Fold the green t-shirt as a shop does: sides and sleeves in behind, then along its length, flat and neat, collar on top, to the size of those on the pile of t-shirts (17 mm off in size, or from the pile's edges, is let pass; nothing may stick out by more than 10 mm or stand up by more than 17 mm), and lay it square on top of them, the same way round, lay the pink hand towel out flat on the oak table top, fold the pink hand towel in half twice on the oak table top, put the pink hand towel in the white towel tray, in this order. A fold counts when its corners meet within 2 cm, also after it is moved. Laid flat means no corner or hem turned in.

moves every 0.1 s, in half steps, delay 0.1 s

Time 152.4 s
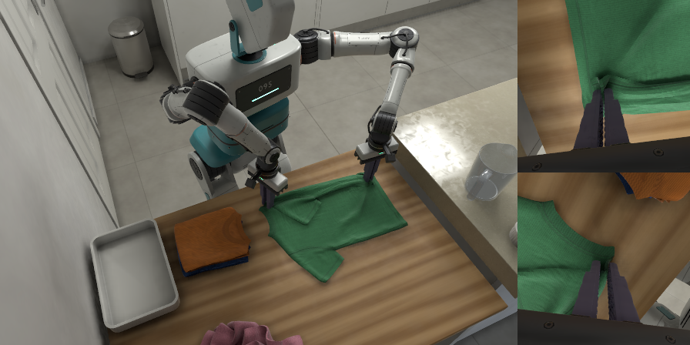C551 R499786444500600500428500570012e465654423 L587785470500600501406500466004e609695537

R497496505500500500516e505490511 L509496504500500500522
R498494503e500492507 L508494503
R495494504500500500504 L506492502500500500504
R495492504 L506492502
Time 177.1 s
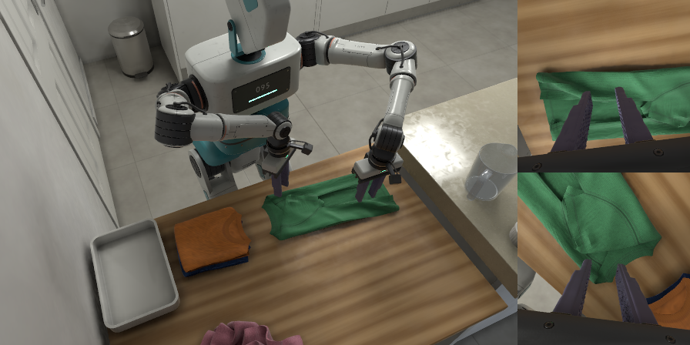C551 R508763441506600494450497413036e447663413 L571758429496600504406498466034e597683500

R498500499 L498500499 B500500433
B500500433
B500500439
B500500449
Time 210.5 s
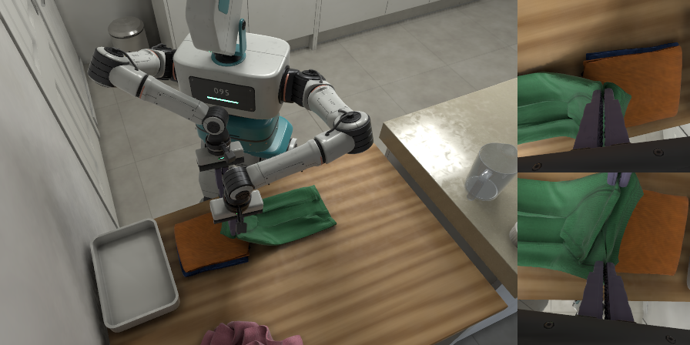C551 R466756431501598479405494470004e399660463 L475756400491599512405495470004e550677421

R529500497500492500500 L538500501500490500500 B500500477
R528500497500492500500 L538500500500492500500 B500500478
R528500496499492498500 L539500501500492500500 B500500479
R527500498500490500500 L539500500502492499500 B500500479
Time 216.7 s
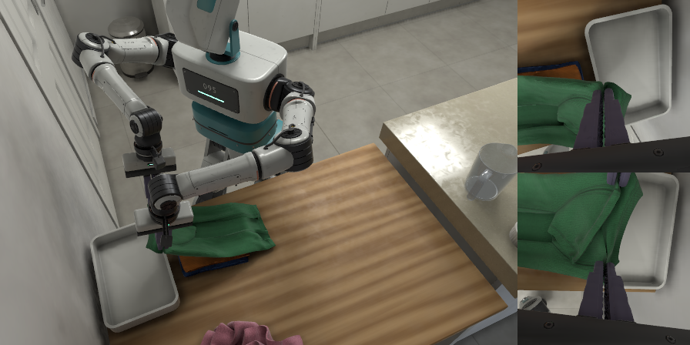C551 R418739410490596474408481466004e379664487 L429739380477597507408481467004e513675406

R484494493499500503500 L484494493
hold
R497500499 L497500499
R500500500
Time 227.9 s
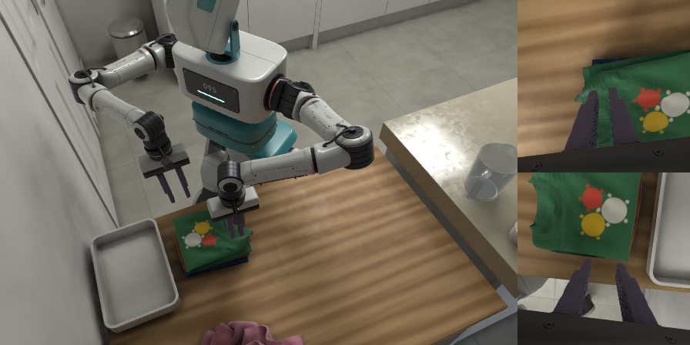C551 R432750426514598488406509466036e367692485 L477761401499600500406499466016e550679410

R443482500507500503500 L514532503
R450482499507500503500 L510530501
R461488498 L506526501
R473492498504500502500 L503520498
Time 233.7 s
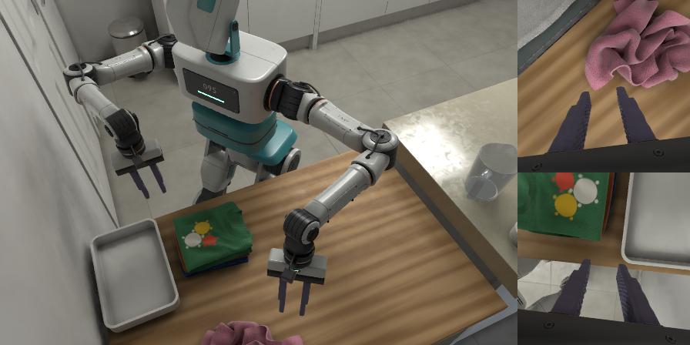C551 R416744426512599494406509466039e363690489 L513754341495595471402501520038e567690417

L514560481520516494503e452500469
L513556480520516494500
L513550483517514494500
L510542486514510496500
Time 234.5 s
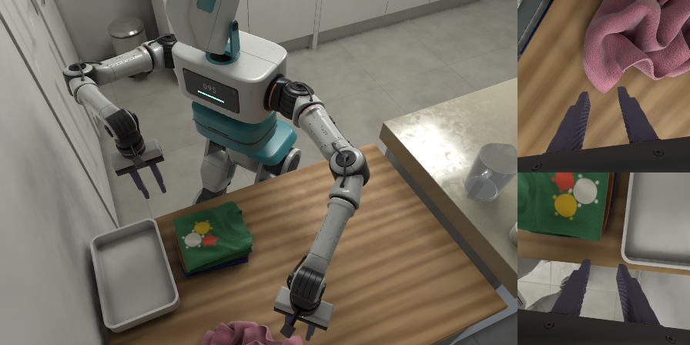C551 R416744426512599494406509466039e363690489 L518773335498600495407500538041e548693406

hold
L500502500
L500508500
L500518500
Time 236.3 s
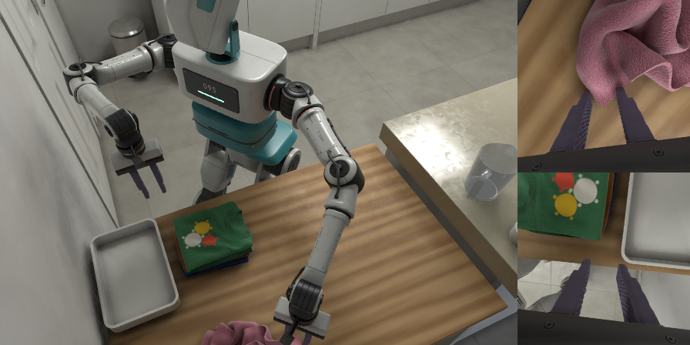C551 R416744427512599494406509466039e363690489 L518788334497600495407499538036e546700405

hold
L503504501502500499495
hold
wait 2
L501504502499500498495
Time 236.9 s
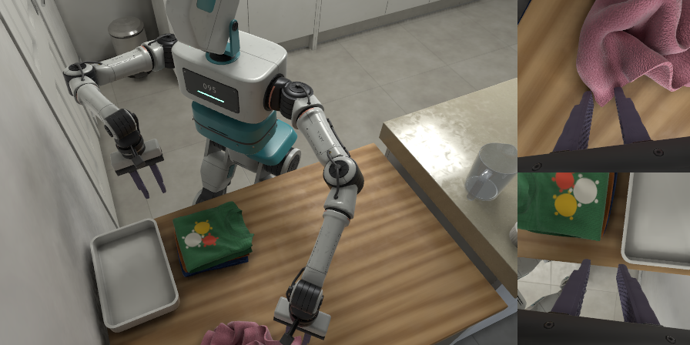C551 R416744426512599494406509466039e363690489 L518788334497600495407499538031e546700404

hold
hold
hold
L503504501502500499495
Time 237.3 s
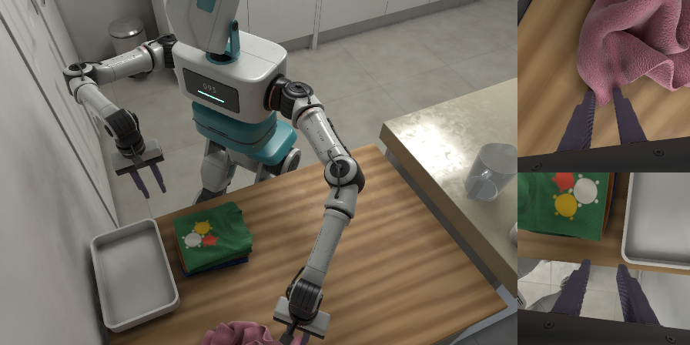C551 R416744426512599494406509466039e363690489 L517788334498600495407500538027e546700405

hold
hold
hold
L503504501500500500495
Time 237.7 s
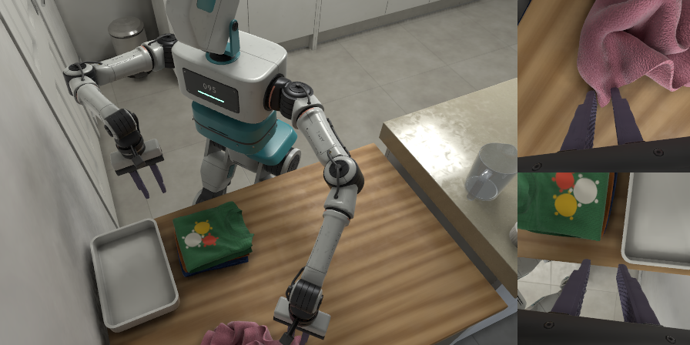C551 R416744426512599494406509466039e363690489 L518788334498600495407500538022e546700405

hold
hold
hold
L501504502501500497494
hold
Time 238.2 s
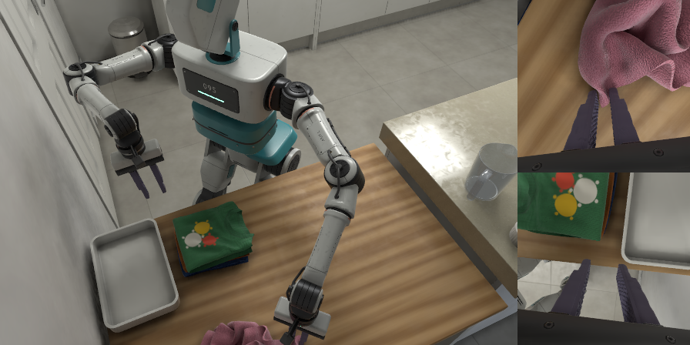C551 R416744426512599494406509466039e363690489 L518788334497600495407499538017e546700405

hold
hold
L503504501500500500495
hold
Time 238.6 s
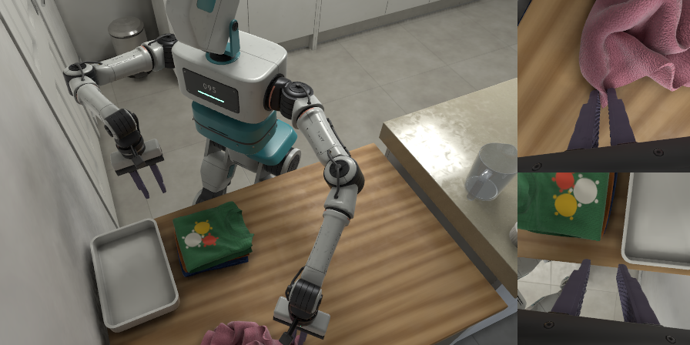C551 R416744426512599494406509466039e363690489 L518788334498600495407500538012e546700405

hold
L503504501502500499500
hold
hold
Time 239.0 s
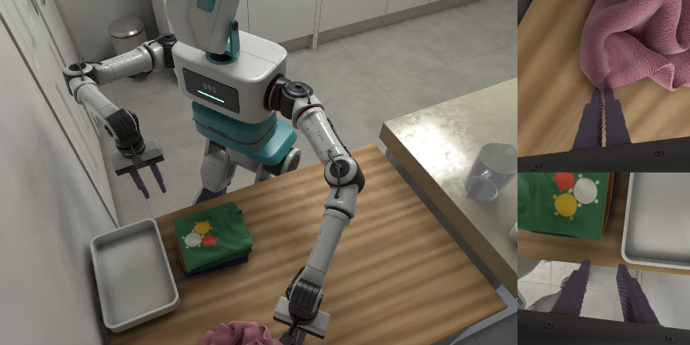C551 R416744426512599494406509466039e363690489 L518788334498600495407500538005e546700405

hold
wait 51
L503490501500500500500
L504476502498498501500
L505456504494496502500
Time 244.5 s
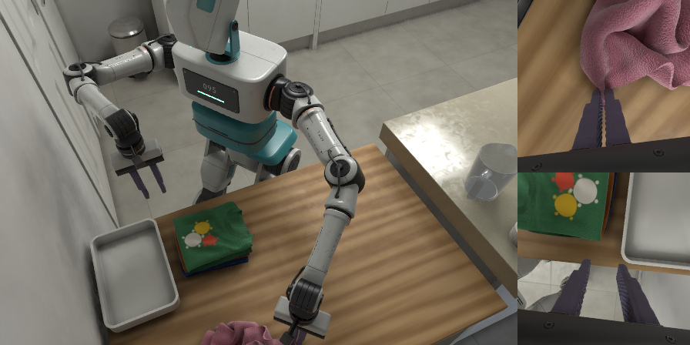C551 R416744426512599494406509466039e363690489 L518786334498600495407500538005e546700405

L506440506494498502500
L508428505494498502500
L509426506493496504500
L510424508493496504500e536470523
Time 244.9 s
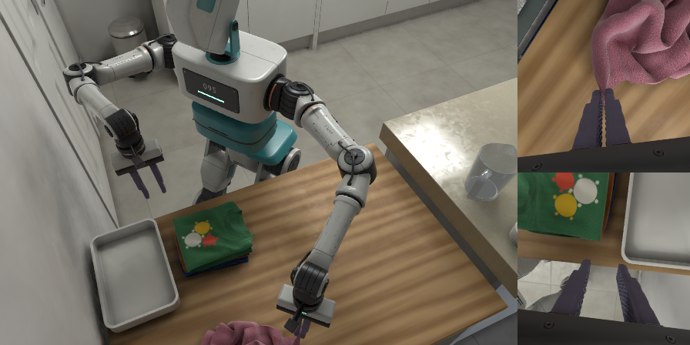C551 R416744426512599494406509466039e363690489 L519773335496599489406500535005e553694408

L513424509492496503500
L515426509492496503500
L519428512490494504500
L520430513486492504500
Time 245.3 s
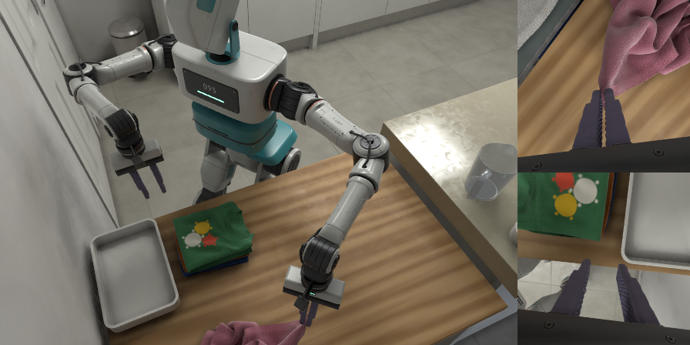C551 R416744426512599494406510466039e363690489 L523754337494598482405500532005e564689415

L523430514483490503500
L527430516483490503500
L528430518483490503500
L529432520482490505500
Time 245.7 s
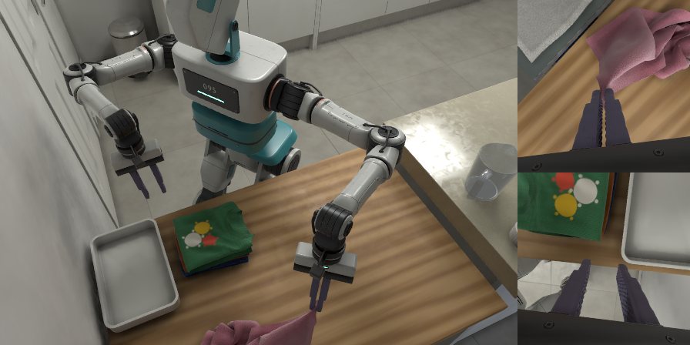C551 R416744426512599494406510466039e363690489 L528739341493594468403501525005e574691423

L529432520482490505500
L529432520483490503500
L529432520483492503500
L531434523483492503500
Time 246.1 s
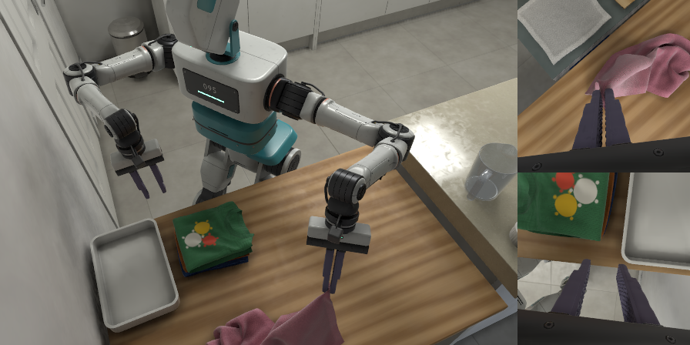C551 R416744426512599494406510466039e363690489 L534726345492590456402501518005e580695428

L534436524483490503500
L535438525481488503500
L537440529479488501500
L539440532481486500500
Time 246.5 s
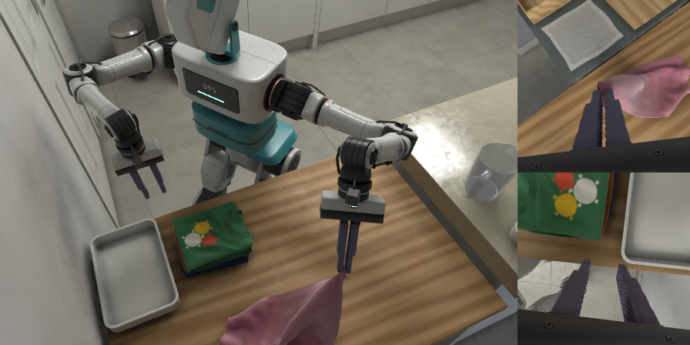C551 R416744426512599494406510466039e363690489 L541712350494582443401500511005e584700434

L540442534481486500500
L541444535481486500500
L542446537480486498500
L542446537480486498500
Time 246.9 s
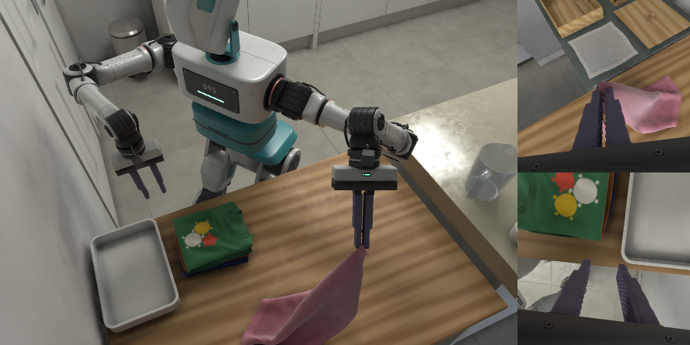C551 R416744426512599494406509466039e363690489 L552698359501571430400501499005e587707438

L542446537481486500500
L541450535483488499500
L536454531483488499500
L528464525487490499500
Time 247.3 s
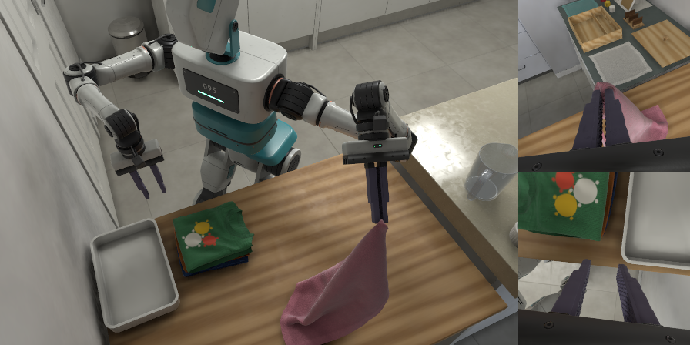C551 R416744426512599494406509466039e363690489 L559688366508562422400501491005e588709440

L520476516493494500500
L510488508496496500500
L504496502
hold
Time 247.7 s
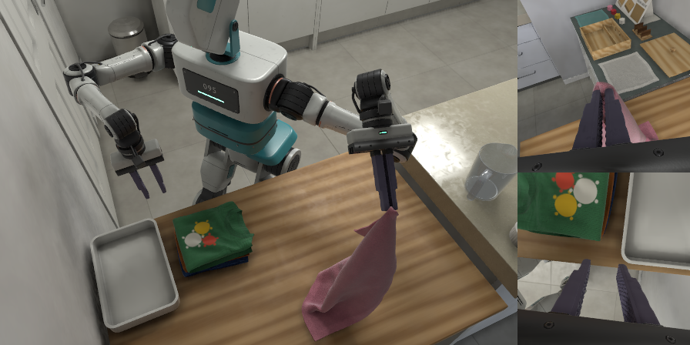C551 R416744426512599494406509466039e363690489 L563683369511557419401500486005e588710441

hold
hold
L497500499
R502500499 L496500498 B500500502
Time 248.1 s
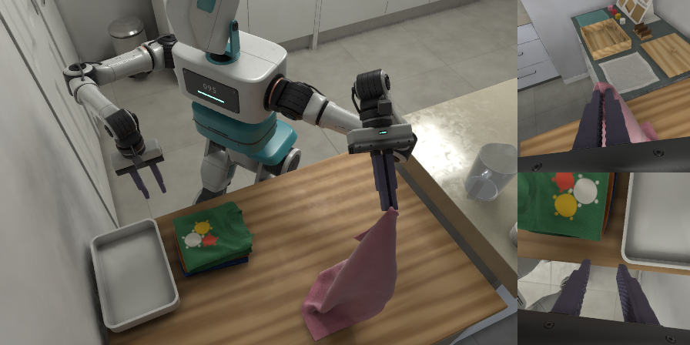C551 R416744426512599494406509466039e363690489 L563683369511557419401500486005e588710441

R503500498 L493500497500502500500 B500500504
R505500497500498500500 L495500496 B500500506
R505500497 L492500495500502500500 B500500508
R505500497500498500500 L487498494500502500500 B500500510
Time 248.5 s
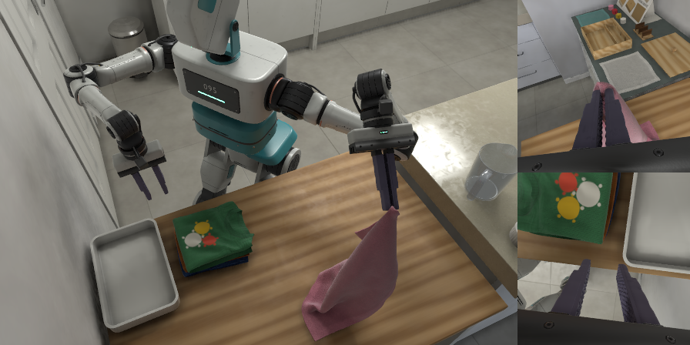C551 R418744425512599494407509464039e364690488 L564683369512558419401500486005e589709442

R505500497 L483498492500504500500 B500500511
R505500497500498500500 L481500488 B500500513
R505500497 L478500485500504500500 B500500515
R505500497 L473500485498506501500 B500500516
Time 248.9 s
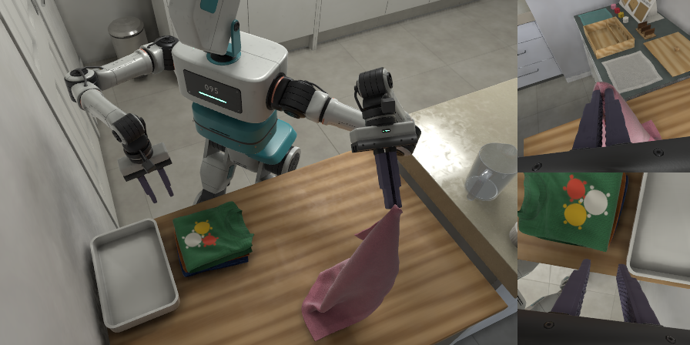C551 R423744422513599495409509460039e366690483 L566683370513558419401500484005e592708445

R505500497500498500500 L470500482498506501500 B500500517
R505500497 L465500481500506500500 B500500519
R504500498 L462498479500508500500 B500500520
R504500498 L462498479500508500500 B500500521
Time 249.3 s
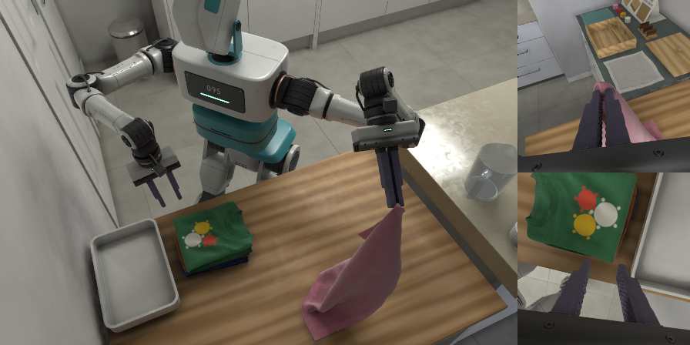C551 R430744419513599496412509454039e370690476 L567683371513558419401500483005e595705449

R504500498 L460500477500508500500 B500500522
R504500498500498500500 L455500475498508501500 B500500523
L453500473498510501500 B500500523
R503500501 L453500472500510500500 B500500523
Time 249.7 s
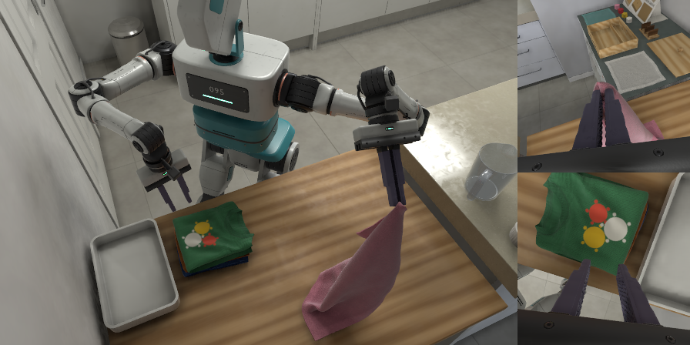C551 R437744416513599497415509447039e373690469 L568683372514557419401500483005e598701455

L452498472500510500500 B500500524
R502500499 L451498472500510500500 B500500524
R502500499 L449500471498510501500 B500500524
L450500471498510501500 B500500524
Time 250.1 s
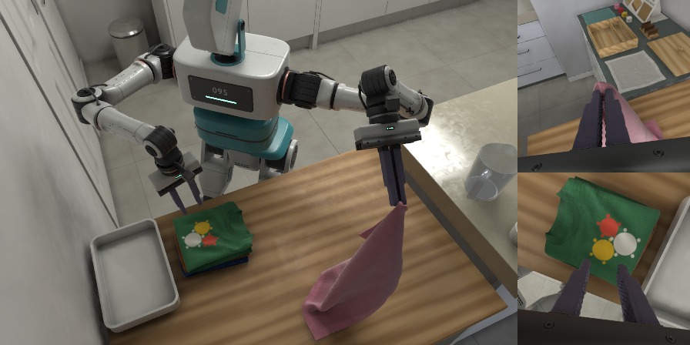C551 R445744413513599498420509441039e378690462 L568683372514558419401500483005e601697460

L451500472500510500500 B500500524
L450500471500510500500 B500500523
L448500471500510500500 B500500523
R498500501 L451498471500508500500 B500500522
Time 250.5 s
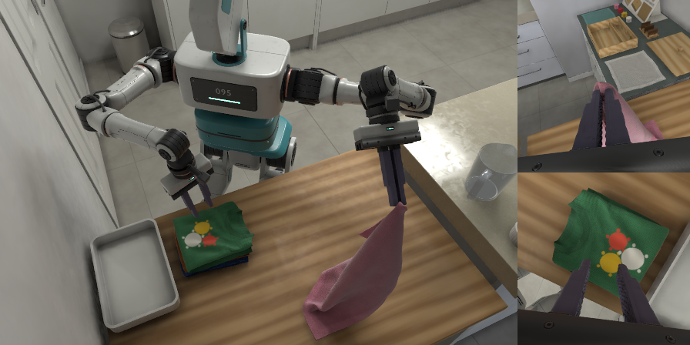C551 R453744411513599499424509436039e382690455 L568683372514558419401500483005e603692464

L452498472498508500500 B500500521
R496500501 L453498474498510500500 B500500520
R496500501 L456500474500510500500 B500500519
R496500501 L459500475500508500500 B500500518
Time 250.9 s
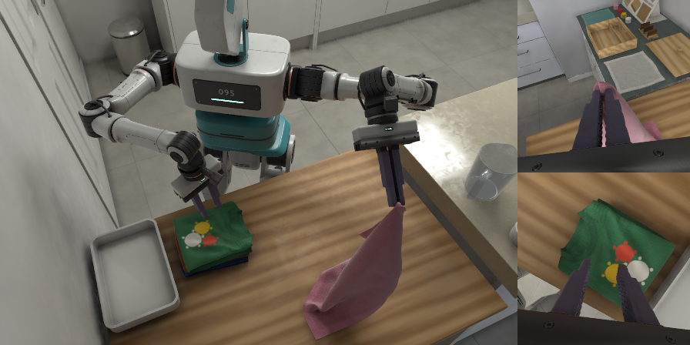C551 R460744410513599500428509431039e386690449 L567683371513557419401500483005e603688467

R496500501500502500500 L459500477498508500500 B500500516
R496500501 L462500478498508500500 B500500515
R494500499 L464498479500506500500 B500500513
R494500499500502500500 L467498482500506500500e488482486 B500500512
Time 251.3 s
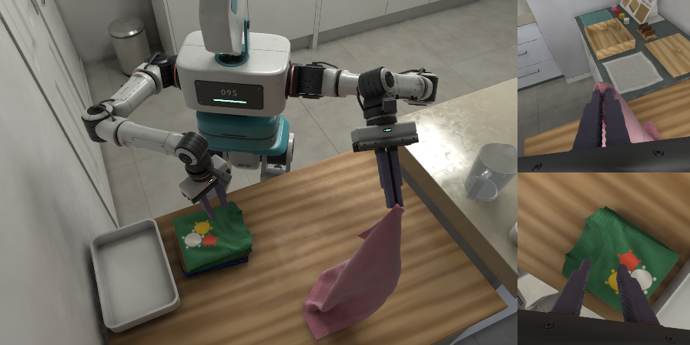C551 R464744410513599500431509428039e389690445 L566683371513557419401500484005e604685469

R494500501 L470500484500506500500 B500500510
R494500503 L476498487500504500500 B500500508
R494500501500502498500 L481500488500504500500 B500500506
R494500501 L483500490498504500500 B500500504
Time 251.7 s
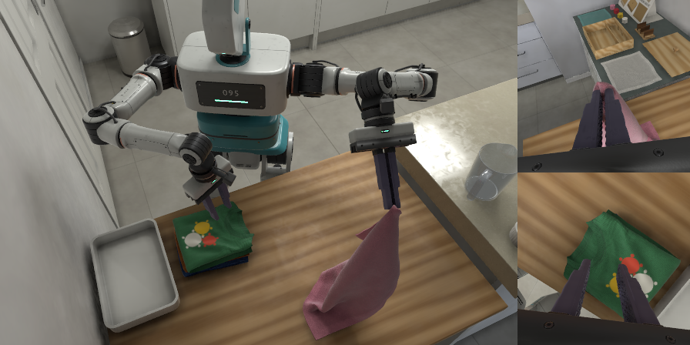C551 R466744410513599500432509427039e391690442 L564683370512558419401500485005e603682470

R494500501500502500500 L485500491 B500500503
R494500501 L489500495500502500500
R494500501 L491500495
R494500501500502500500 L493500495500502500500
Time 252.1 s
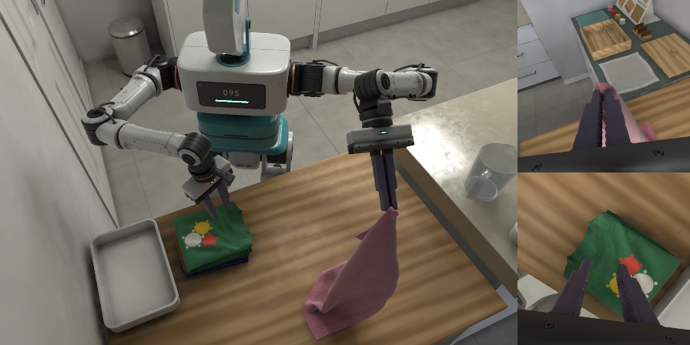C551 R466745409514599500432510427039e390690442 L563683369511557419401500486005e602681470

hold
hold
R500500500 L500498502
hold
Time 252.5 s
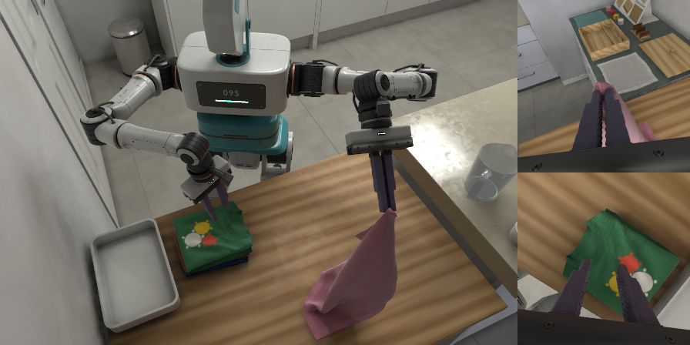C551 R465744410514599500431510428039e389690442 L562683368511557419401500487005e602681469

hold
L500500500
hold
hold
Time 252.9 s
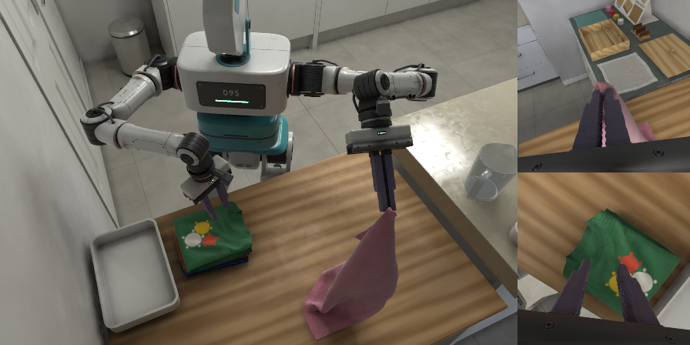C551 R465745409514599500431510428039e389690442 L562683368511557419401500487005e602681469

R498500500 L498500498 B500500501
L496500498 B500500502
R496500500 L496500498 B500500504
R496500500500502500500 L494500497500502500500 B500500506
R494500501 L491498495 B500500508
R492500501500502500500 L490498495500502500500 B500500509
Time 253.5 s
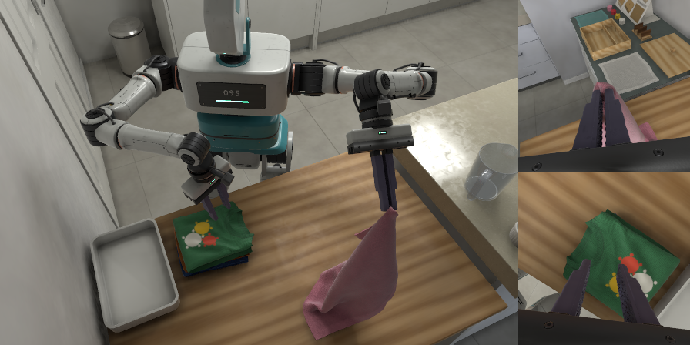C551 R466744409514599500432510427039e389690441 L563683369511557419401500486005e602681470

R488500503500502500500 L483500493500504500500 B500500510
R486500503500504500500 L481500489 B500500512
R484500501500504500500 L479498487498504500500 B500500514
R484500501500504500500 L477498487498504500500 B500500515
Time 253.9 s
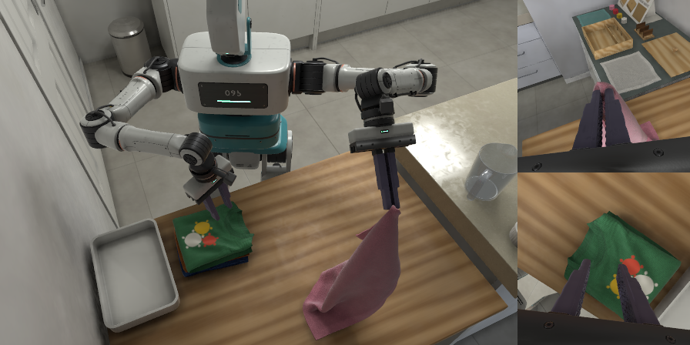C551 R467744409514599500433510427039e390690439 L564683370512557419401500485005e602680472

R480500501500506500500 L473500485500506500500 B500500516
R476500503500506500500 L469500483500506500500 B500500517
R476500502500506500500 L466500481500506500500 B500500518
R474500502500506500500 L464498480500506500500 B500500520
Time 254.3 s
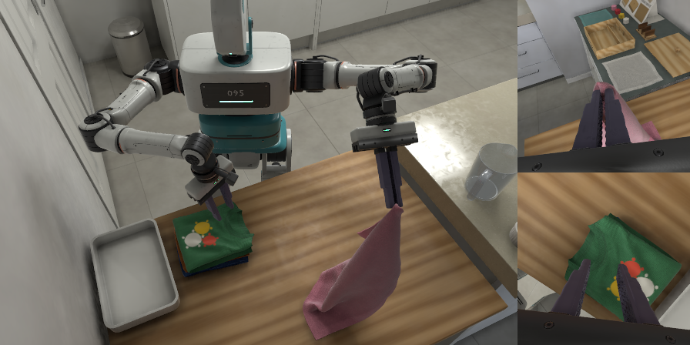C551 R468745409514599500434510426039e390691437 L566683371513557419401500484005e603678475

R472500502500508500500 L462498478500508500500 B500500521
R472500503500508500500 L461500477500508500500 B500500521
R470500503500508500500 L457500476500508500500 B500500522
R468500502502508502500 L455500476498508500500 B500500523
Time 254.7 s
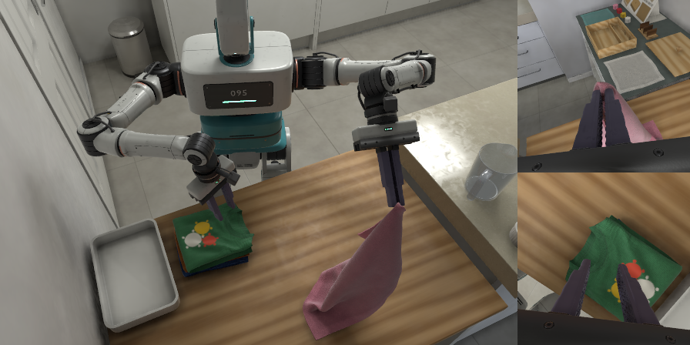C551 R469744409514599500434510426039e389691433 L567683371514558419401500484005e602676478

R466500504502508502500 L456500475498508500500e481486479 B500500523
R466500503500508500500 L454500472500510500500 B500500524
R464500502500510500500 L453498473500510500500 B500500524
R463500503500510500500 L451500472500510502500 B500500524
